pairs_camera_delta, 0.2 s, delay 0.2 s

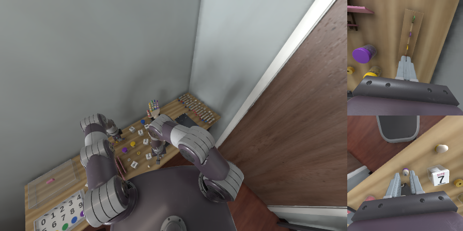R -102 307 890, 1 61 79, -97 19 -14, 26. L -449 199 971, -1 61 79, -52 -68 52, 1. Base. Camera 939, 0 -61 -79

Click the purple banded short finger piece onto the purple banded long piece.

R: position x=-1 y=+14 z=+18 rotation rx=+0.0 ry=-0.3 rz=+0.3 | L: position x=+0 y=+0 z=+0 rotation rx=+0.0 ry=+0.1 rz=+0.0 grip=-1 | base forward=+0 left=+0 turn_left=+0.0
